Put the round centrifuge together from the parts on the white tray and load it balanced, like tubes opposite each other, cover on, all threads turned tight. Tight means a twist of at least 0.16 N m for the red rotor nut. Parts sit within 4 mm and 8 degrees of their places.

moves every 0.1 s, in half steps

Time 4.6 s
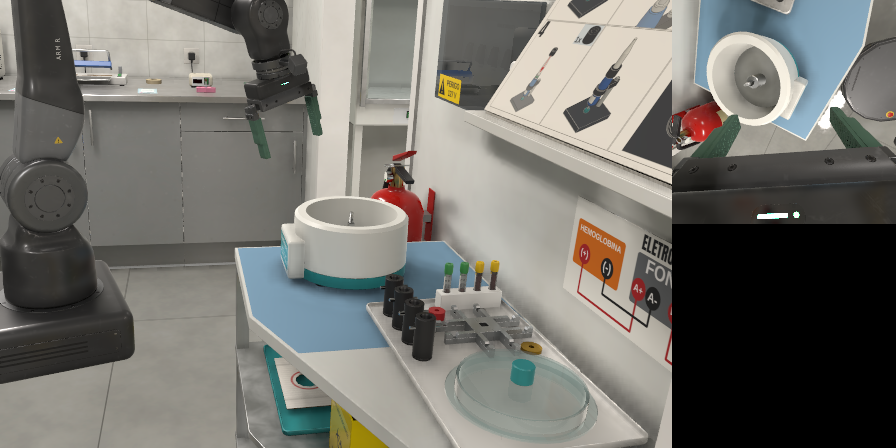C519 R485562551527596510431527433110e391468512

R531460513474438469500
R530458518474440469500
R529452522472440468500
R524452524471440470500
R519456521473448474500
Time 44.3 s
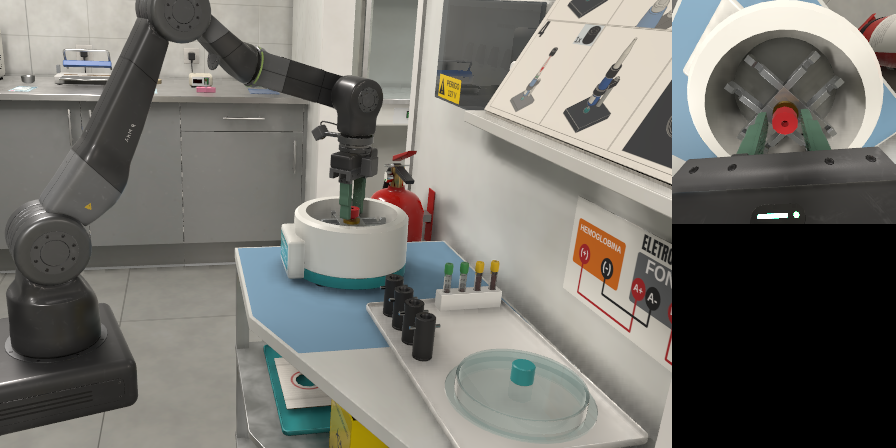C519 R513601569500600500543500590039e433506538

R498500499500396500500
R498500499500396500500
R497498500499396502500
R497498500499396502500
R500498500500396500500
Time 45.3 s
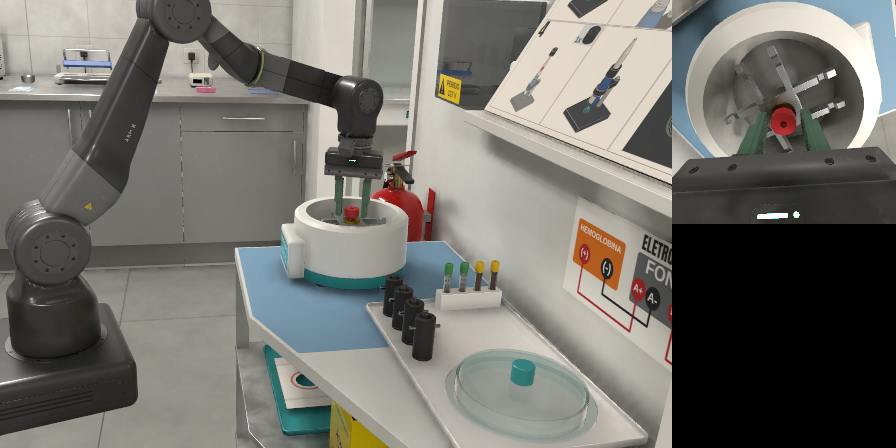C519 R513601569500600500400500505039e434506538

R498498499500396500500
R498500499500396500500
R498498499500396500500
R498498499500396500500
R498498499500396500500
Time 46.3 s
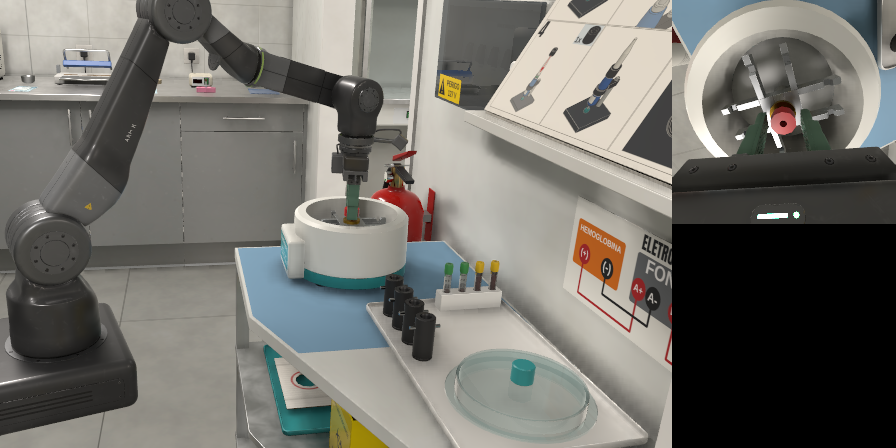C519 R513601569500600500502500400039e434506538

R498498499500500500478
hold
hold
hold
hold
hold
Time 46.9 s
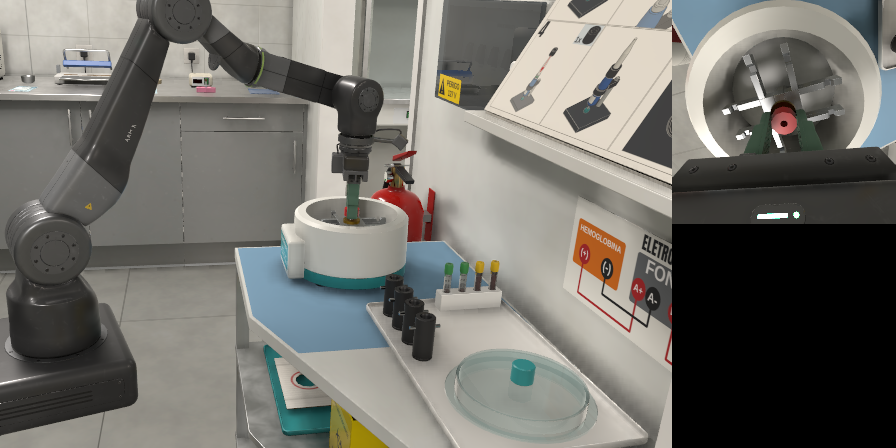C519 R513601569500600500503500400028e434506538

R498498499500544500500
R498498499501588498500
R498498499500602497500
R497498497498602499500
R497498497500604500500
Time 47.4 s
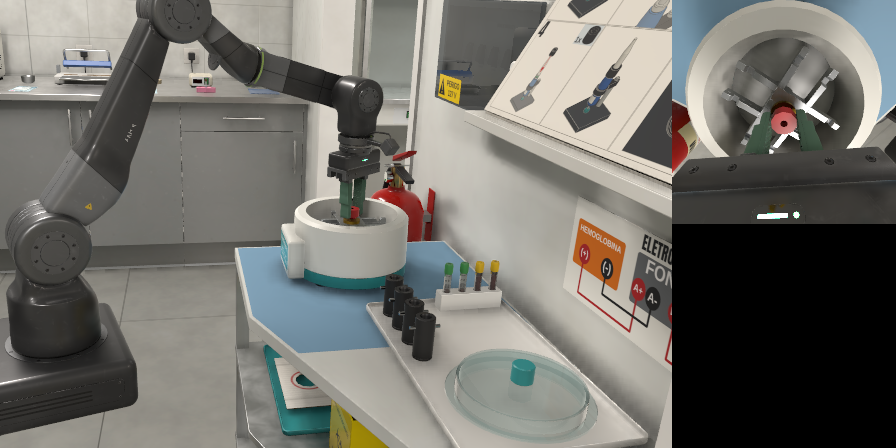C519 R513601569500600500437500422028e434506538

R497498497500604500500
R497498497498604499500
R497498497498604499500
R497498497500604500500
R497498497500604500500
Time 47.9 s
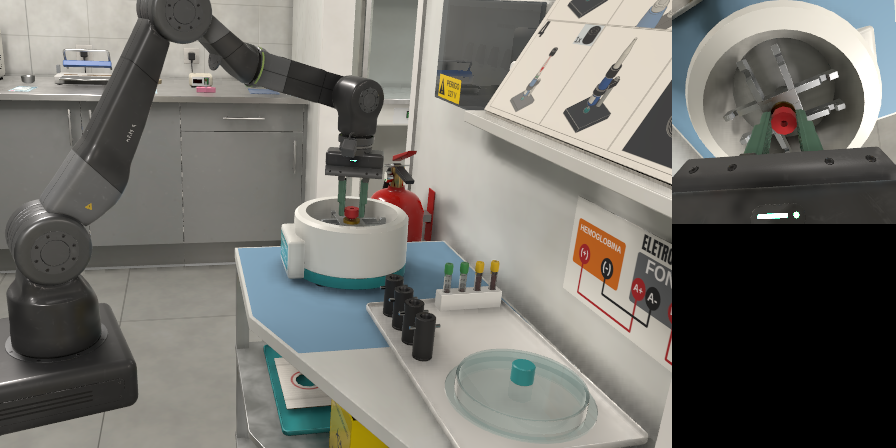C519 R513601569500600500402500519028e434506538

R497498497498604499500
R497498497498604499500
R497498497498604499500
R497498497498604499500
R497498497498604499500
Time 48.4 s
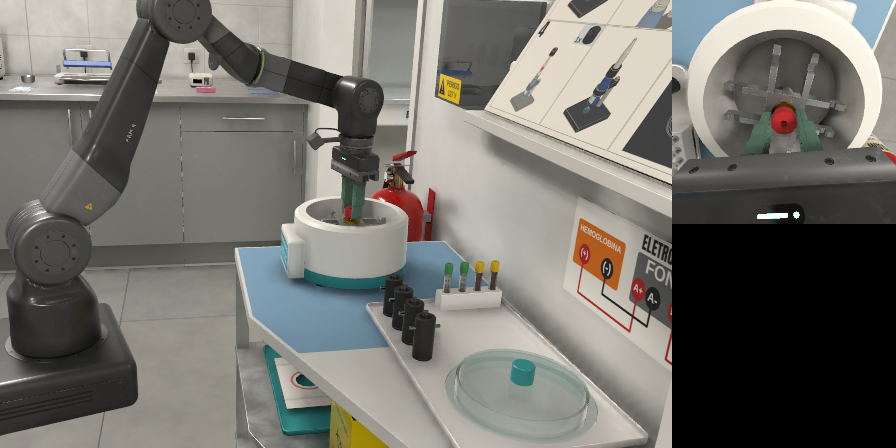C519 R513601569500600500462500592028e434506538

R497498497498604499500
R497498497498604499500
R497498497498604499500
R497498497500604500500
R497498497500604500500
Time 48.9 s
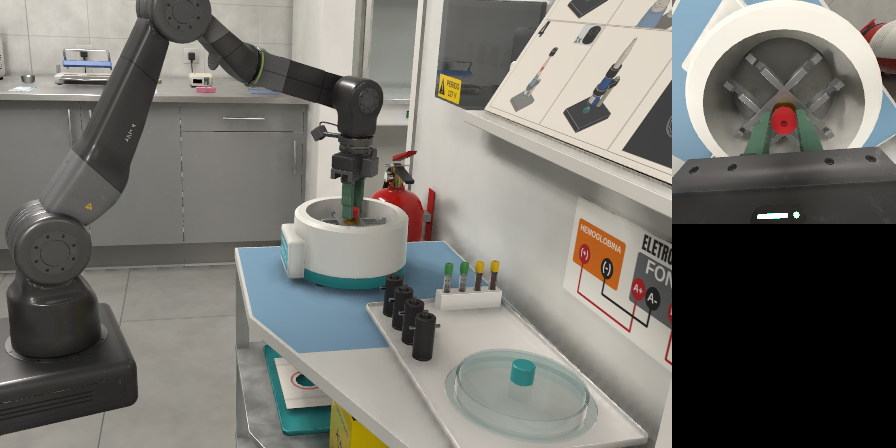C519 R513602569500600501555499583028e433506538

R497498497499604502500
R497498497500604500500
R497500497498604499500
R497500497500604500500
R497500497500604500500
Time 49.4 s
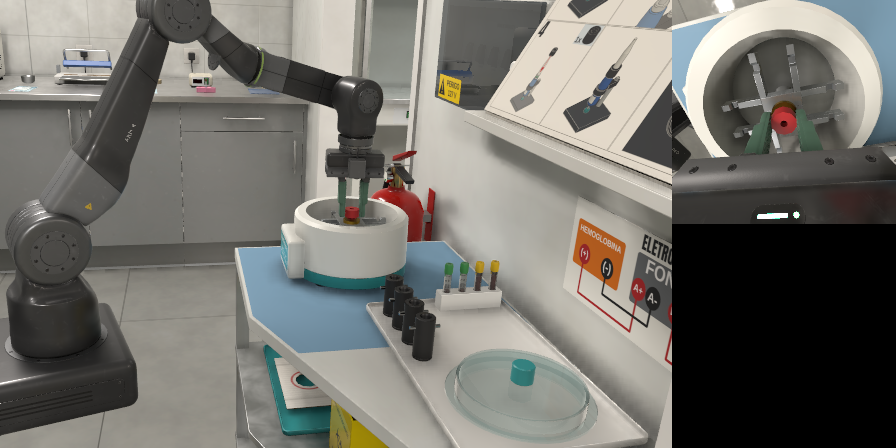C519 R513602569500600500600500500028e434506538

R497500497500604500500
R497500497500604500500
R497500497500598500511
R497500497500560500500
R497498497499522502500
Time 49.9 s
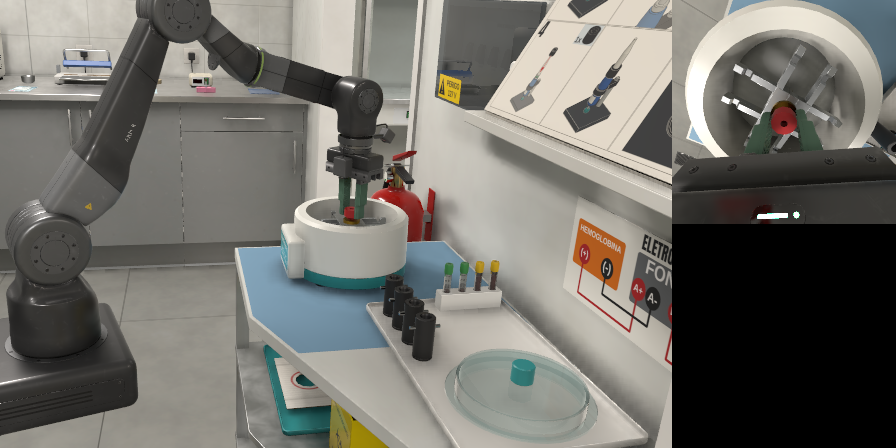C519 R513602569500600501573500431030e433506538

hold
hold
hold
R500500500500492500500
R500500500500456500500
R497498500500416500500
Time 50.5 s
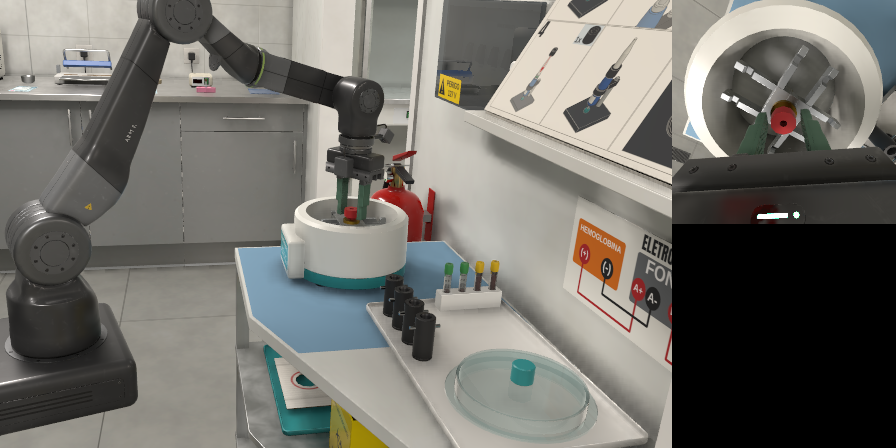C519 R513602569499600500581500441039e434506539

R497498500501398498500
R498498499501396498500
R498498499500396500500
R498498499499396502500
R498500499500398500500
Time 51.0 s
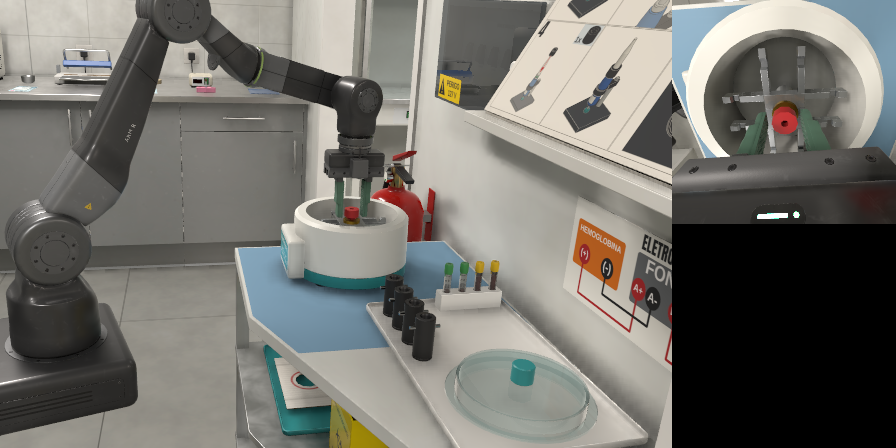C519 R513602569500600500597500525039e434506538

R498500499502398501500
R498498499502396501500
R498498499500396500500
R498498499500396500500
R498498499500396500500
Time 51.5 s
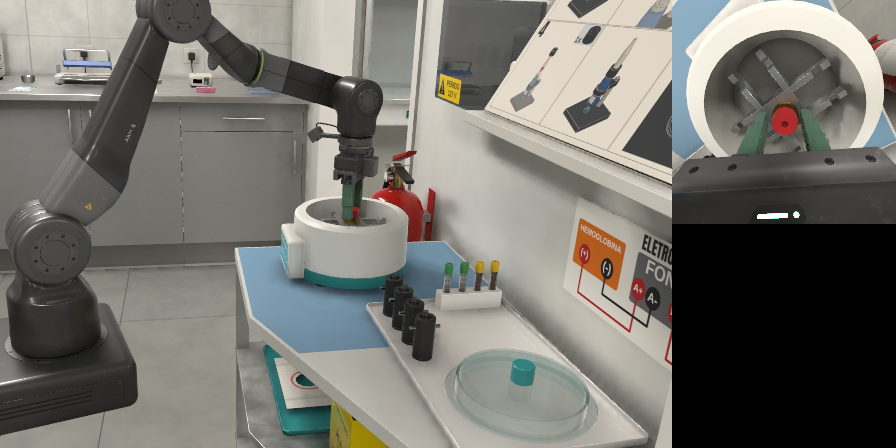C519 R513602569500600500524500597039e434506538

R498498499500396500500
R498498499500396500500
R497500500500396500500
R498500499500396500500
R498498499500396500500
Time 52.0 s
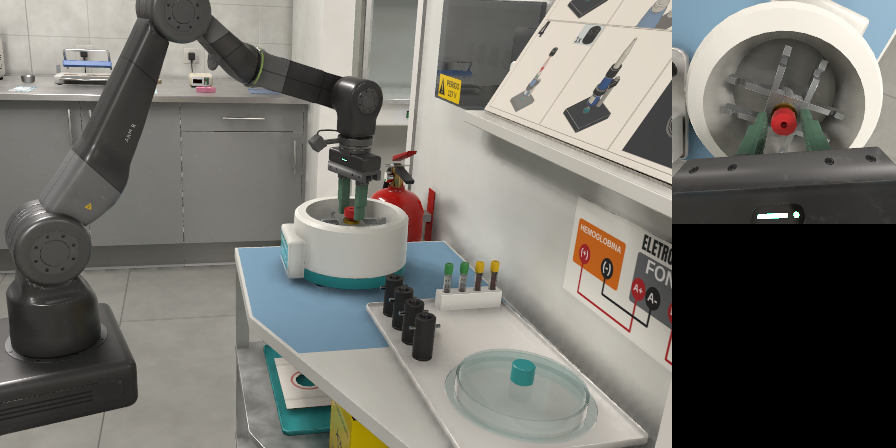C519 R513602569500600500433500574039e434506538

R498498499500396500500
R498498499500396500500
R498498499500396500500
R498498499500398500500
R497500500500398500500
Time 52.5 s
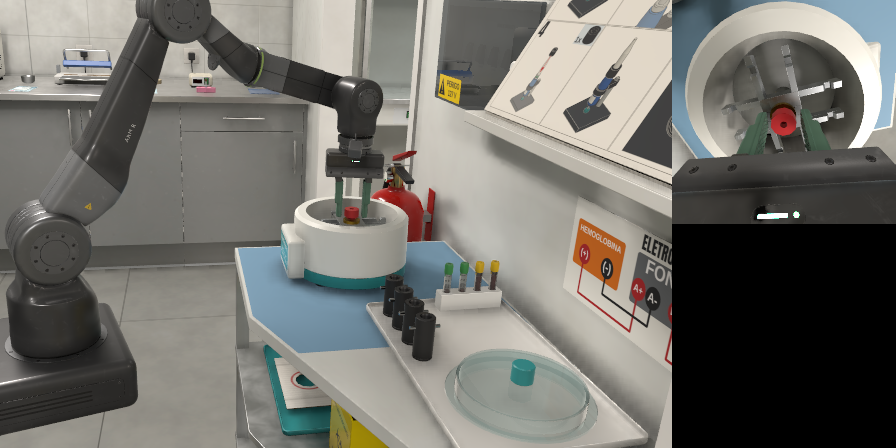C519 R513602569500600500401500486039e434506538

R497500500500396500500
R498498499500396500500
R498498499500396500500
R498498499500396500500
R498498499500396500500
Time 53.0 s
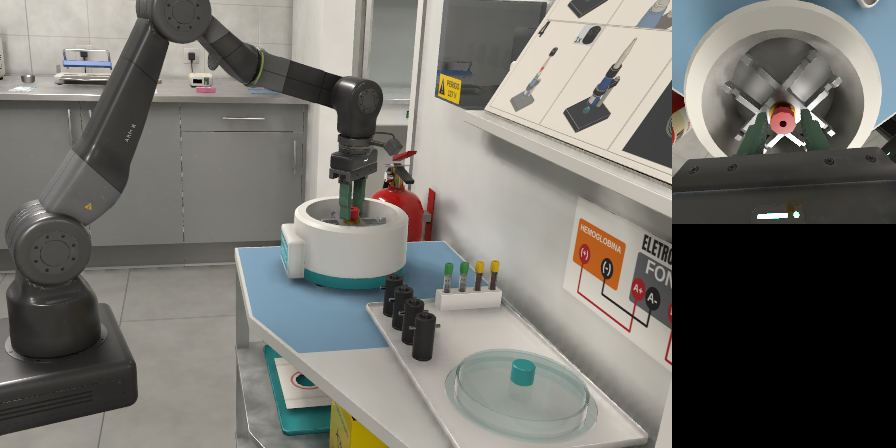C519 R513602569500600500457500410039e434506538

R498498499500404500500
R498498499500440500500
R498498499500478500500
hold
R498500499500500500478
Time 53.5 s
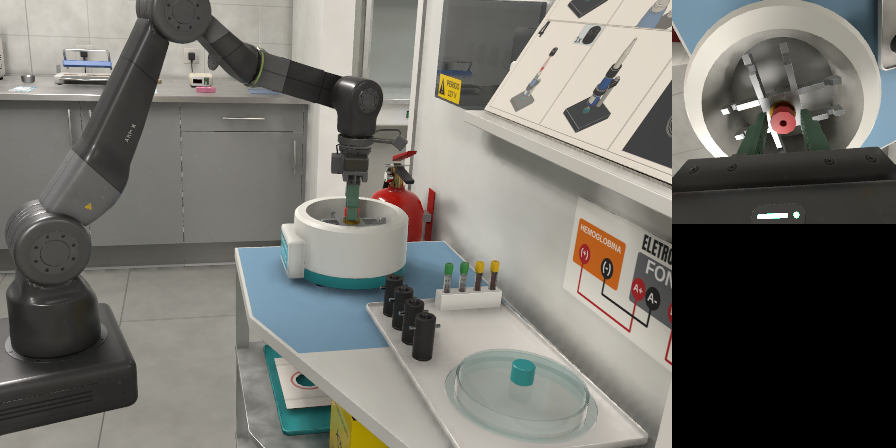C519 R513602569500600500503500400039e434506538

hold
hold
R498498499
hold
hold
R498498499500544500500
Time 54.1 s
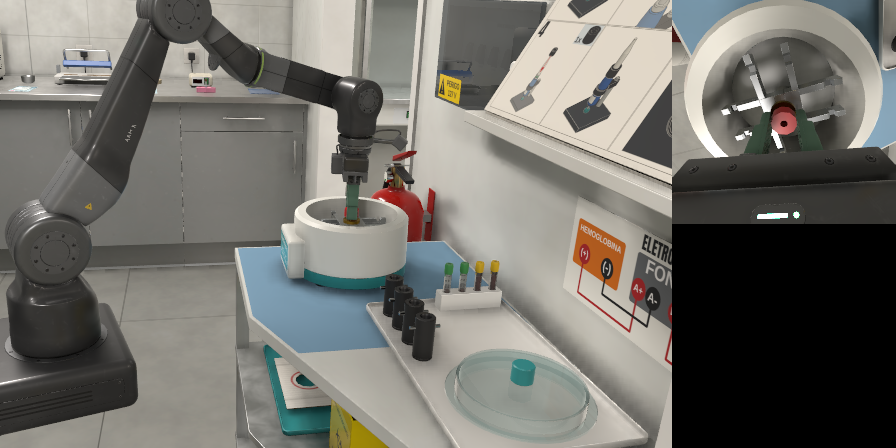C519 R513602569500600500503500400028e434506538

R498498499500588500500
R498498499500604500500
R498498499498604499500
R500498497498604499500
R498498496498604499500
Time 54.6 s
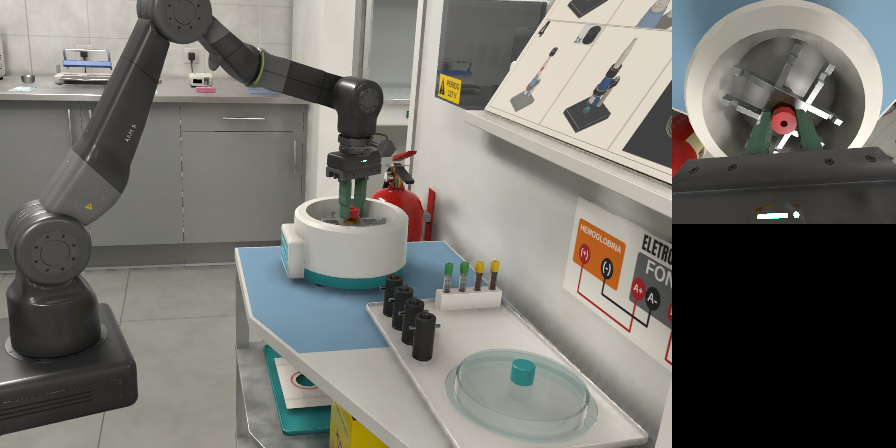C519 R513602569500600500423500437028e434506539

R498498496498604499500
R497498497498604499500
R497498497498604499500
R497498497498604499500
R497498497498604499500
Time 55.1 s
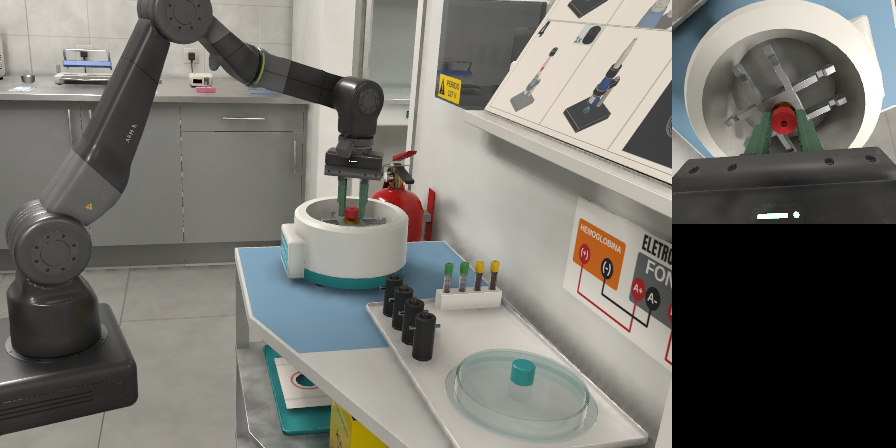C519 R513602569500600500404500529028e434506539

R497498497498604499500
R497498497498604499500
R497498497498604499500
R497498497498604499500
R497498497498604499500
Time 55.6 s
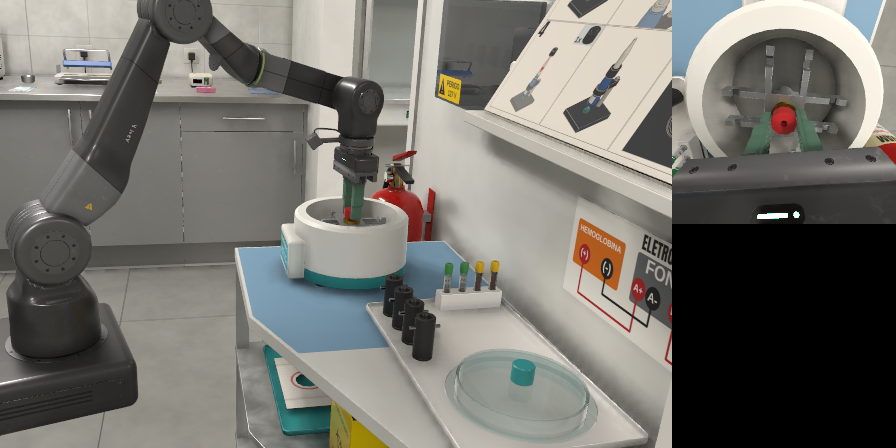C519 R513602569500600500471500596028e434506538

R497498497498604499500
R497498497498604499500
R497498497500604500500
R496498499500604500500
R496498499500604500500
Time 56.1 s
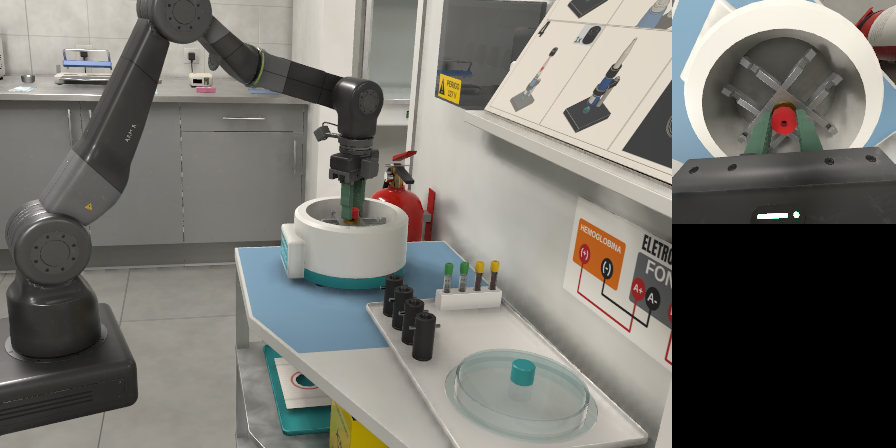C519 R513602569500600500564500577028e434506538

R496498499500604500500
R496498499500604500500
R496498499500604500500
R496498499500604500500
R497498500500604500500
